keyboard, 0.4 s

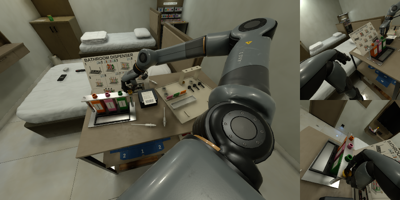R -117 406 443, 0 100 0, -100 0 9, 10, tips 11 34 122, 25 68 125, 6 54 120, -14 43 56. L -630 260 148, 33 94 6, -15 11 -98, 96, tips 17 13 122, 29 -106 123, 6 -107 125, -18 -107 121. Base. Head -38 48. Camera 563, 0 74 67, 100 0 0

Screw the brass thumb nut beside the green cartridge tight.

R> d1 w1 z12 thumb 1 -9 0 index 1 6 0 middle 0 10 2 ring 0 -1 2 L> w1
